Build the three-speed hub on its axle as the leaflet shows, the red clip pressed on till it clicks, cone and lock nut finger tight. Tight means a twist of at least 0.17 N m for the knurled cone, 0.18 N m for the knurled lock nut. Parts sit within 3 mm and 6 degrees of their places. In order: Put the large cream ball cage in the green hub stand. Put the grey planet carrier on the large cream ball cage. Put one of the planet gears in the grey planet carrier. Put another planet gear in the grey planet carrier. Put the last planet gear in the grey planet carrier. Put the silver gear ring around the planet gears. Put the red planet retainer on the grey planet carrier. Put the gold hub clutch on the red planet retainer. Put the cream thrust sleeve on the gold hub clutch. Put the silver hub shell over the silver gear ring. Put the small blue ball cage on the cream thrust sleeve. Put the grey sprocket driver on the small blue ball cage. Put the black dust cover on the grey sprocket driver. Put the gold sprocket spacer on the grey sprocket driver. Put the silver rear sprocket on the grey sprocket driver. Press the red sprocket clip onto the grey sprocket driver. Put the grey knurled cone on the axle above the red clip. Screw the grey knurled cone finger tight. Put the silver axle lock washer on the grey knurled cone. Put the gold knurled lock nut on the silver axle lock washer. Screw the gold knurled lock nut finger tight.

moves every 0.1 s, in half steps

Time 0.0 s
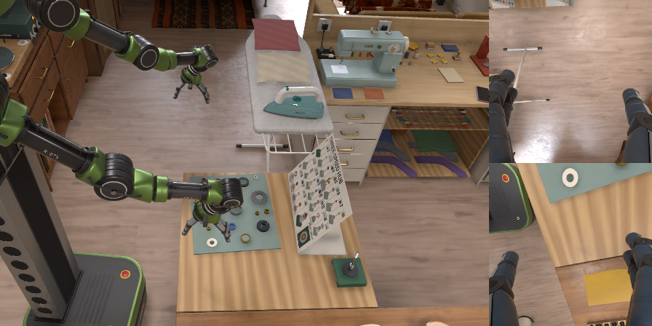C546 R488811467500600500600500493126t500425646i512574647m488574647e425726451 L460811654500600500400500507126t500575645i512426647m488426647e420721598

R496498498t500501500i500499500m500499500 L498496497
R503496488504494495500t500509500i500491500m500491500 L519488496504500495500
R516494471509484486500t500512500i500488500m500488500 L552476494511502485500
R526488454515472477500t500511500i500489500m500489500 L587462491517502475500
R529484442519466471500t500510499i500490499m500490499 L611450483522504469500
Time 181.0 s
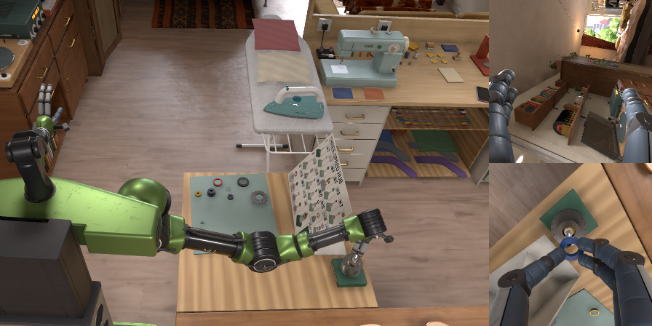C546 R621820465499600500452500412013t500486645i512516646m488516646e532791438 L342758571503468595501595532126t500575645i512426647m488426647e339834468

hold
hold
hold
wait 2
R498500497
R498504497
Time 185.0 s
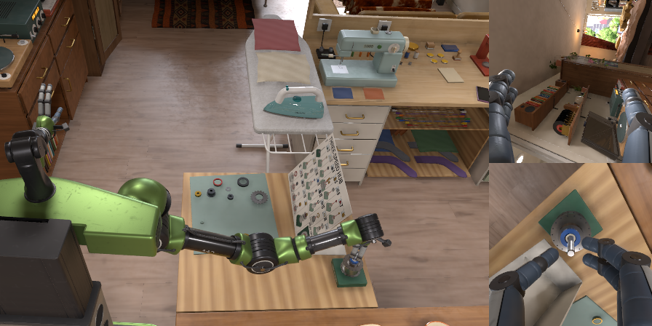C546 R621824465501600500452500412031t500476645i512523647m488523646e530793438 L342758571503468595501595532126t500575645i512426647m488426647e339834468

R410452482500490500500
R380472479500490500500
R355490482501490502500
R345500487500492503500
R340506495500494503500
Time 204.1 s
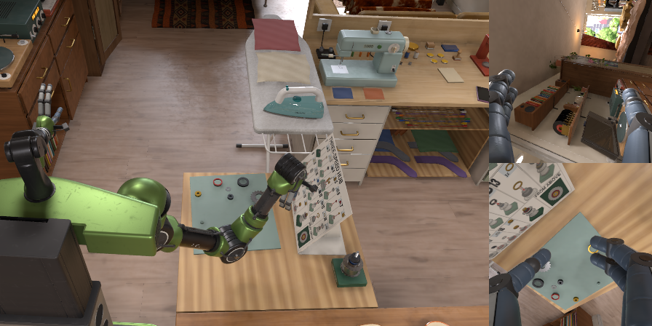C546 R559801501501600500452500412048t500467645i512532647m488532646e507814460 L342758571503468595501595532126t500575645i512426647m488426647e339834468

R415542587501450502500
R420542591501448502500
R422546594501446502500
R424548600501446502500
R427552603501444502500
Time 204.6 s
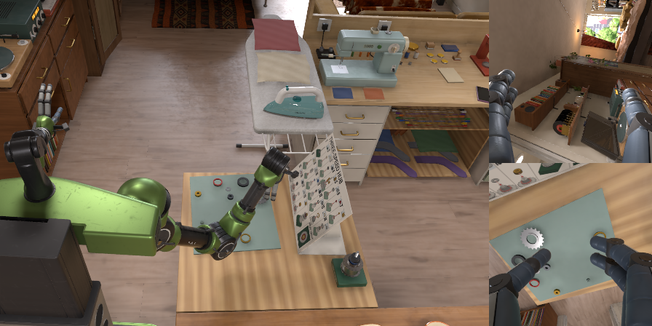C546 R544810519500600499484499401048t500467645i512532647m488532646e497818465 L342758571503468595501595532126t500575645i512426647m488426647e339834468

R427556608500444500500
R429560614502446499500
R433564618502448499500
R438570622503450500500
R442574624503452500500
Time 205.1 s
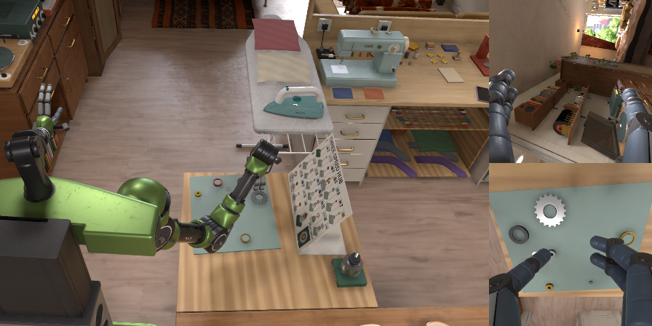C546 R531823541500600499519499402048t500467645i512532647m488532646e490819472 L342758571503468595501595532126t500575645i512426647m488426647e339834468

R448578625503454500500
R454582623503458500500
R461588620502462499500
R469598614502466499500
R478604603502470499500
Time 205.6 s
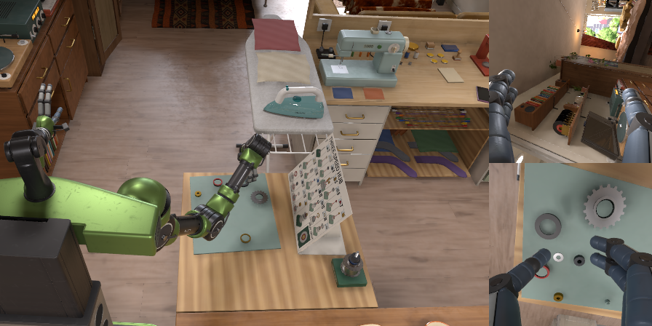C546 R524840565500600499544499410048t500467645i512532647m488532646e486815481 L342758571503468595501595532126t500575645i512426647m488426647e339834468

R485604578503474500500
R491594551503480500500
R497566527
R498538511502494499500
hold
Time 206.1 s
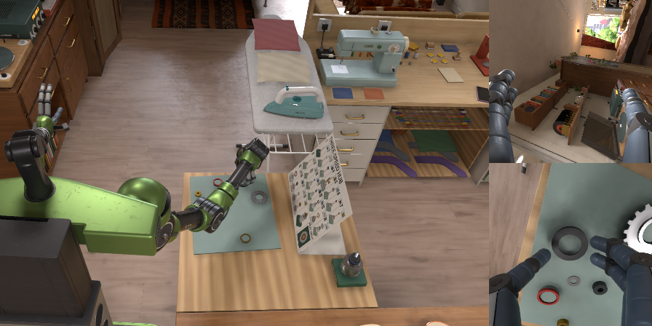C546 R522854574500600500554500416048t500467645i512532647m488532646e486810486 L342758571503468595501595532126t500575645i512426647m488426647e339834468

hold
hold
hold
R500500497
R499504496
R499510496
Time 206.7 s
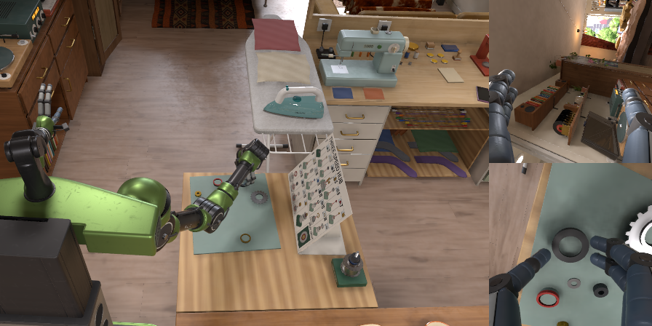C546 R522855574500600500554500416048t500467645i512532647m488532646e486810486 L342758571503468595501595532126t500575645i512426647m488426647e339834468

R498514497
R499512498
R499510498
hold
hold
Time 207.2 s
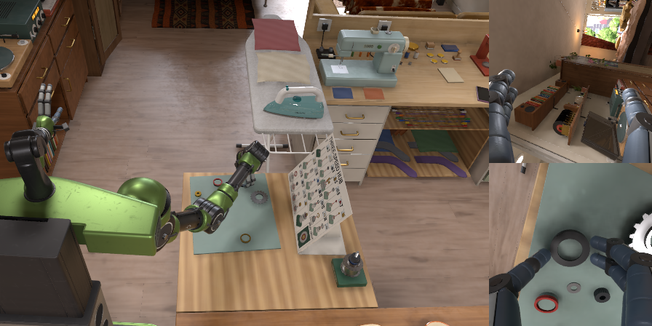C546 R522858573500600500554500416048t500467645i512532647m488532646e486811486 L342758571503468595501595532126t500575645i512426647m488426647e339834468

hold
Rt500504500i500495500m500496500
Rt500505500m500495500
Rt500505500i500494500
Rt500505500i500494500m500495500
Rt500501500i500498500m500495500
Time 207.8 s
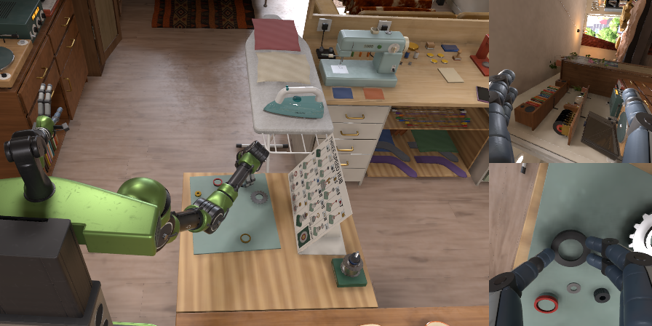C546 R522858573500600500554500416037t500472646i512526647m488526646e486811486 L342758571503468595501595532126t500575645i512426647m488426647e339834468

Rt500499500i500500499m500495500
Rm500495500
Rt500503500i500498500m500499500
Rt500507498i500495499m500497499
hold
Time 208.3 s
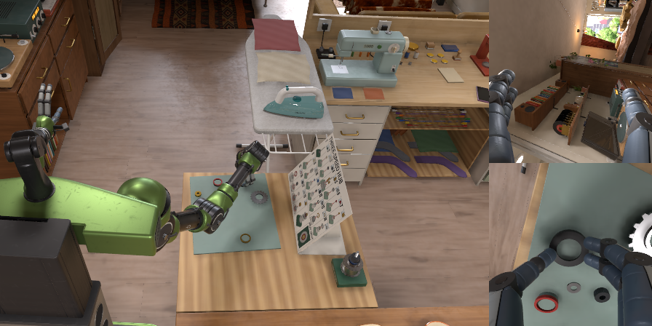C546 R522857573500600500554500416033t500474645i512524646m488524646e486811486 L342758571503468595501595532126t500575645i512426647m488426647e339834468

Rt500505499i500496499
Rt500505499m500496499
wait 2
R499488498
R499476498
R498460494500502500500
R499444488500506500500
R500430470500512500500
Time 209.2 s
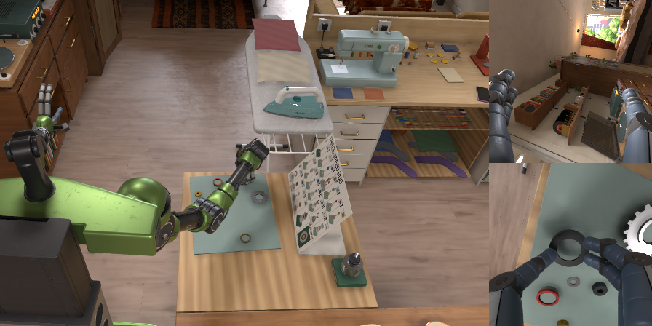C546 R522853573500600500553500415033t500474645i512524646m488524646e486811486 L342758571503468595501595532126t500575645i512426647m488426647e339834468

R505418449500516500500
R511412420500522500500
R517408398500526500500
R525410382500530500500
R532414375500530500500
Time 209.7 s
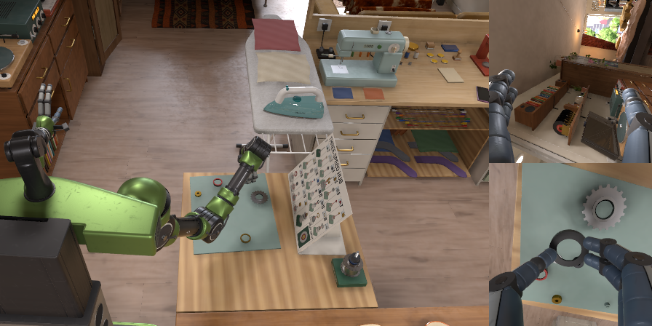C546 R525837559500600501541501409033t500474645i512524646m488524646e486817479 L342758571503468595501595532126t500575645i512426647m488426647e339834468

R540422369498534501500
R546426367498534501500
R552430368498538501500
R558434369498540501500
R565436368498542501500
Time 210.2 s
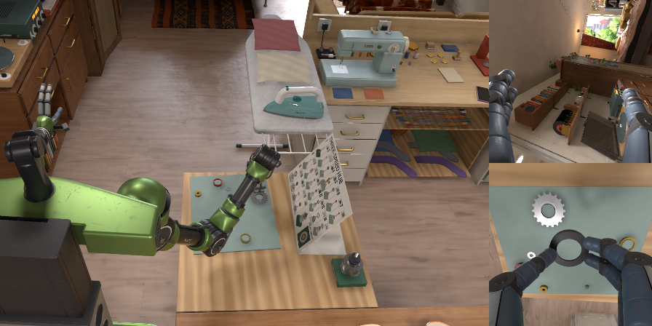C546 R534824535500600501519501402033t500474645i512524646m488524646e490821469 L342758571503468595501595532126t500575645i512426647m488426647e339834468

R572438371498542501500
R576442373497544500500
R581444377497546500500
R586446380497548500500
R593446383500548500500
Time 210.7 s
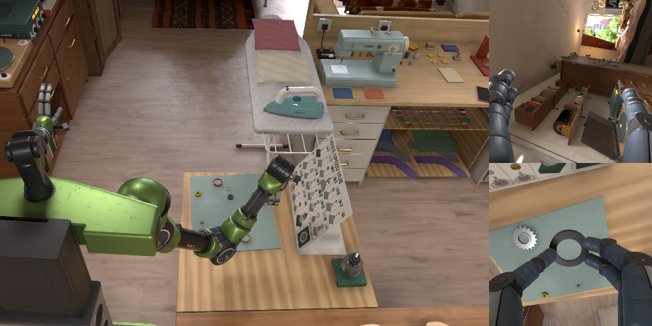C546 R549813512500600500490500400033t500474645i512524646m488524646e498820461 L342758571503468595501595532126t500575645i512426647m488426647e339834468

R595450386500544500500
R600452390500540500500
R605456393499532498500
R610458397499524498500
R616460401
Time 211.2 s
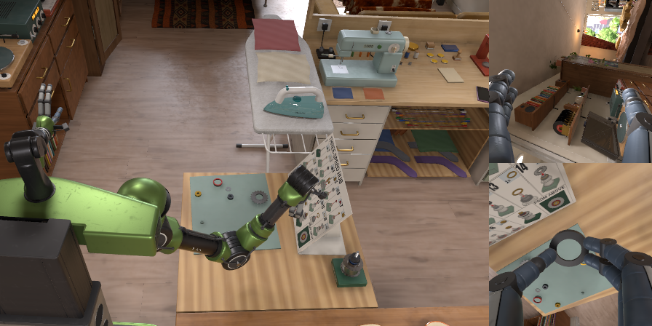C546 R568804492500600500466500406033t500474645i512524646m488524646e511813453 L342758571503468595501595532126t500575645i512426647m488426647e339834468

R619462405
R623466410
R626472415
R633478420
R635488426
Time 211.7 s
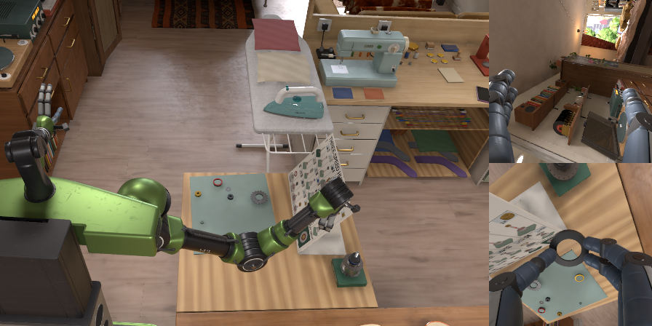C546 R592799475499600500463500407033t500474645i512524646m488524646e524801444 L342758571503468595501595532126t500575645i512426647m488426647e339834468

R639502436499502498500
R635522444499506498500
R618550458500508497500
R594578469500512497500
R561590482500512497500
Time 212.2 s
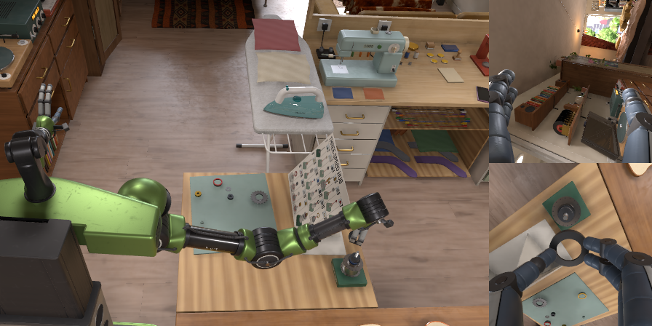C546 R617804465499600500460500408033t500474645i512524646m488524646e534786439 L342758570503468595501595532126t500575645i512426647m488426647e339834468

R533590491500514497500
R515576497500512497500
R504564499500510497500
R500552500
R497546500
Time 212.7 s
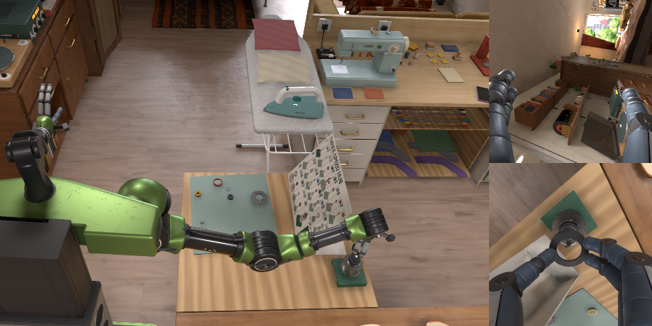C546 R622819464500600500453500412033t500474645i512524646m488524646e532790438 L342758571503468595501595532126t500575645i512426647m488426647e339834468

R496548498
R496548498
R499536498
hold
hold
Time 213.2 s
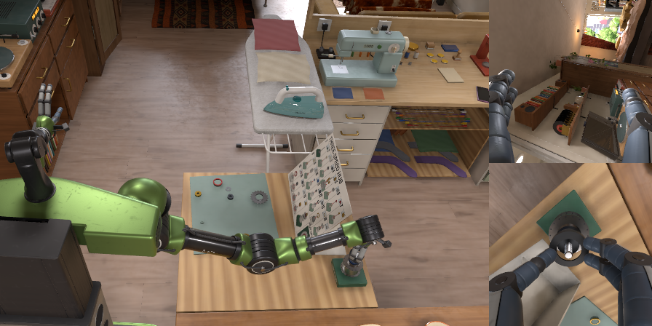C546 R622827464500600500453500412033t500474645i512524646m488524646e530793438 L342758571503468595501595532126t500575645i512426647m488426647e339834468

hold
hold
R495502496506500495500
R495508494514500492500
R494512492522500489500
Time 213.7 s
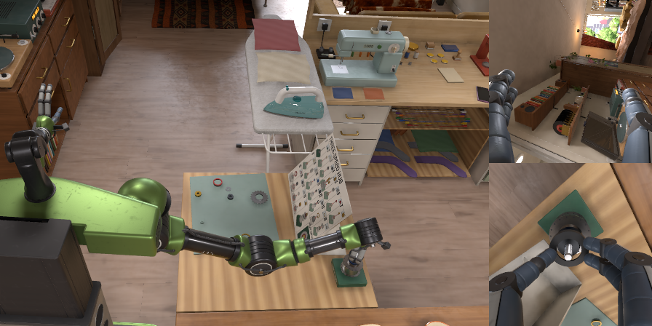C546 R621828464502600504453504412033t500474645i512524646m488524646e529795437 L342758571503468595501595532126t500575645i512426647m488426647e339834468

R495514494523500488500
R496512495
R498510497
hold
R498504501
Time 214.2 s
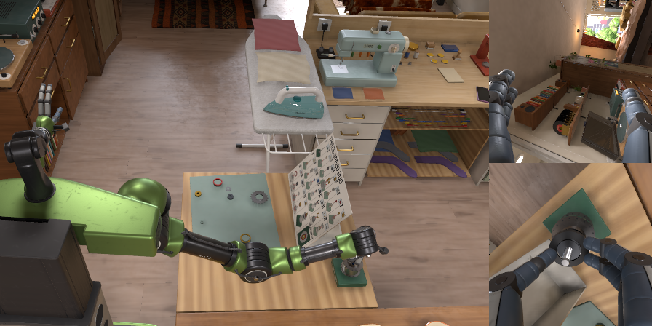C546 R621830464507599512453514413033t500474645i512524646m488524646e526800434 L342758571503468595501595532126t500575645i512426647m488426647e339834468

R500502503495500504500
R500500503488500507500
R501498504481500511500
R501498504479500513500
R501498502484500509500
